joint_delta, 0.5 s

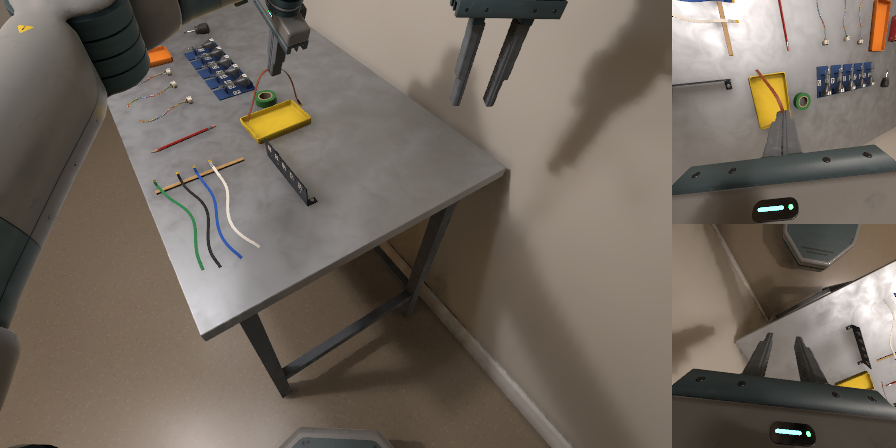R joints 110 35 -94 93 -73 96 -122, 627 -193 262, 0 0 -100, 0 100 0, 40. L joints 97 10 -98 48 74 -84 -13, 877 171 170, 35 28 -90, 71 55 45, 0. Torso joints 657. Camera 133 2 555, 62 2 -79, 4 -100 0

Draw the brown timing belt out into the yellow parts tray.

L498504496492486512495501
